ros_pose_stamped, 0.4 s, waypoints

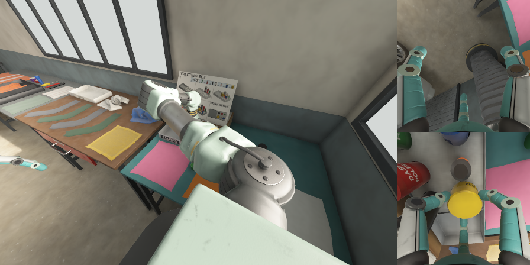R 411 -595 94, 0 0 -100, 55 84 0, 62, tips 0 -36 146, 34 19 146, -35 20 146. L 550 46 348, 0 0 -100, 0 -100 0, 142, tips 0 82 147, 71 -41 147, -71 -41 147. Base. Head -60 42. Camera 70 -75 665, 37 -64 -67, -87 -50 0
right_pose: {position: {x: 0.4107, y: -0.5947, z: 0.0942}, orientation: {x: -0.287, y: -0.958, z: 0.000, w: 0.001}}
right_gripper: {position: 0.0617}
right_thumb: {thumb_x: 0.0000, thumb_y: -0.0364, thumb_z: 0.1456}
right_index: {index_x: 0.0341, index_y: 0.0194, index_z: 0.1457}
right_middle: {middle_x: -0.0355, middle_y: 0.0204, middle_z: 0.1460}
left_pose: {position: {x: 0.5500, y: 0.0457, z: 0.3478}, orientation: {x: -1.000, y: -0.002, z: 0.001, w: 0.000}}
left_gripper: {position: 0.1421}
left_thumb: {thumb_x: 0.0000, thumb_y: 0.0820, thumb_z: 0.1466}
left_index: {index_x: 0.0711, index_y: -0.0410, index_z: 0.1465}
left_middle: {middle_x: -0.0711, middle_y: -0.0410, middle_z: 0.1465}
base: {forward: 0.0000, left: 0.0000, turn_left: 0.000}
head: {pan: -1.047, tilt: 0.732}

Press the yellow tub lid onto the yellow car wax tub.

right_pose: {position: {x: 0.4100, y: -0.5952, z: 0.0890}, orientation: {x: -0.292, y: -0.956, z: 0.000, w: 0.001}}
right_gripper: {position: 0.0465}
right_thumb: {thumb_x: 0.0000, thumb_y: -0.0232, thumb_z: 0.1421}
right_index: {index_x: 0.0156, index_y: 0.0090, index_z: 0.1402}
right_middle: {middle_x: -0.0158, middle_y: 0.0093, middle_z: 0.1404}
left_pose: {position: {x: 0.5501, y: 0.0453, z: 0.3474}, orientation: {x: -1.000, y: -0.001, z: 0.000, w: 0.000}}
base: {forward: 0.0000, left: -0.0002, turn_left: 0.001}
